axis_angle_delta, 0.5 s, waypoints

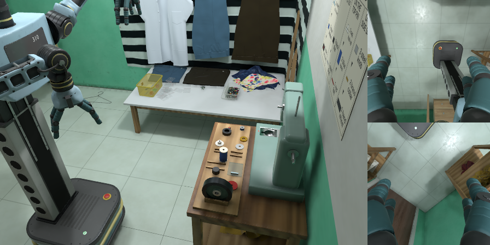R 392 -201 291, 0 0 -100, 71 71 0, 112, tips 19 -66 131, 19 66 131, -19 66 131, -19 -66 131. L 380 292 475, 0 0 -100, 0 -100 0, 112, tips 19 66 131, 19 -66 131, -19 -66 131, -19 66 131. Base. Camera 944 -800 819, -25 76 -59, 96 28 -5

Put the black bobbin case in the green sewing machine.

right position: 0.1 -0.1 -0.1; rotation: 0.12 0.98 0.14 0.1
left position: 0.2 -0.1 0.0
base: 13.2 -5.8 16.8
